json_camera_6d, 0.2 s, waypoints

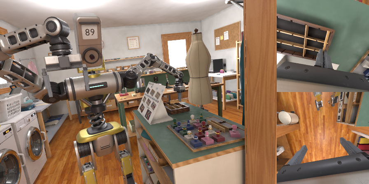R -242 -6 568, 12 98 17, 90 -19 41, 110. L 346 66 1356, 6 99 15, 25 13 -96, 3. Base. Camera 447, -12 -98 -17
{"right": {"position": [-0.242, -0.006, 0.568], "rotation": [-0.428, -0.104, 0.898, 0.895, -0.186, 0.405], "gripper": 0.110}, "left": {"position": [0.346, 0.066, 1.356], "rotation": [0.965, -0.098, 0.243, 0.255, 0.133, -0.958], "gripper": 0.003}, "base": [0.000, 0.000, 0.000]}

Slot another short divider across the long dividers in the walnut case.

{"right": {"position": [-0.241, -0.006, 0.568], "rotation": [-0.428, -0.104, 0.898, 0.895, -0.185, 0.405], "gripper": 0.110}, "left": {"position": [0.338, 0.082, 1.385], "rotation": [0.972, -0.094, 0.216, 0.227, 0.138, -0.964], "gripper": 0.000}, "base": [0.000, 0.000, 0.000]}
